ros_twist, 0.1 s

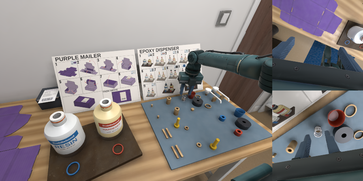R 544 -470 67, 1 0 -100, -38 -93 0, 36. L 412 442 423, 0 0 -100, 16 -99 0, 110. Base. Head -19 36. Camera 112 -28 489, 76 -26 -59, -32 -95 0

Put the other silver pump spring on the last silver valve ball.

right_twist: {linear: {x: 0.000, y: 0.001, z: -0.068}, angular: {x: 0.00, y: 0.00, z: 0.00}}
right_gripper: {position: 0.036}
left_twist: {linear: {x: 0.000, y: 0.000, z: 0.000}, angular: {x: 0.00, y: 0.00, z: 0.00}}
left_gripper: {position: 0.110}
cmd_vel: {linear: {x: 0.000, y: 0.000}, angular: {z: 0.00}}
head: {pan: 0.00, tilt: 0.00}
